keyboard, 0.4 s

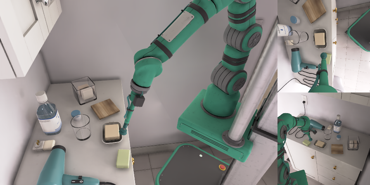R -54 605 522, -29 95 -13, 92 31 25, 40. Camera 703, 1 61 79, 100 -2 0

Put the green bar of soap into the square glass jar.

> d15 f5 s44 k1 q1
